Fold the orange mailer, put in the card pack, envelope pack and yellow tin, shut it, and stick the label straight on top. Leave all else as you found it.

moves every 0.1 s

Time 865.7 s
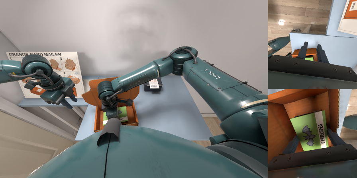C549 R473624304500600500519500402090e543550323 L423601310500600500515500599030e372530257 E489549

R500515500
R500505500
hold
hold
hold
R500500500500500499511
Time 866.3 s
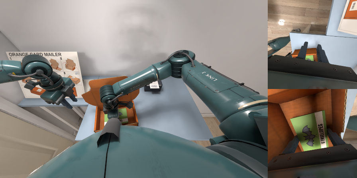C549 R473628304499600500519500402090e543552323 L423601310500600500515500599030e372530257 E489549

R499498499
R499488499
R500476500
R501470501
R504470500500499500500
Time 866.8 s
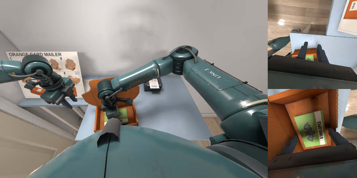C549 R473620304500600500519500402101e543547324 L423601310500600500515500599030e372530257 E489549

R522476499501494500500
R542482498501489499500
R554486498501487498500
R556487499501486498500
R556490503501486498500
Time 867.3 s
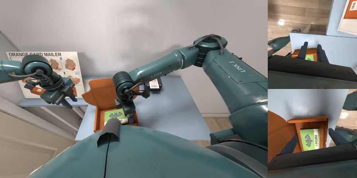C549 R493609303501600503537502407101e563540324 L423601310500600500515500599030e372530257 E489549

R556492507501486498500
R555495511501486498500e558488482
R555497513500486497500e556491477
R552497517501485497500
R548497523501484498500
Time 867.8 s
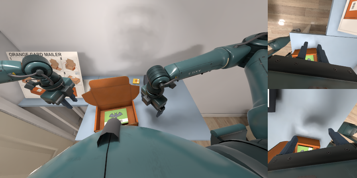C549 R522607310503600506560503420101e594535313 L423601310500600500515500599030e372530257 E489549

R533497536501484498500
R516498549502485498500
R503498556502485497500
R497499557502485497500
R493499556502485498500e479496514
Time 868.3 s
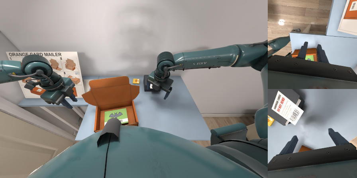C549 R531606334504599510580502440101e599535309 L423601310500600500515500599030e372530257 E489549

R489500555502486498472
R482500554502486498500
R475502551502485498500
R470503549502485498500
R467504547503486498500
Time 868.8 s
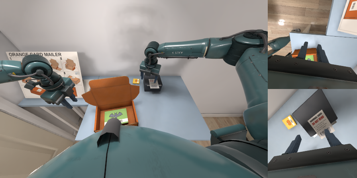C549 R522606359504599513592501460077e582536319 L423601310500600500515500599030e372530257 E489549

R466503546503486499500
R467503544502486499500
R471503539502488499500
R477503530502490499500
R487501517
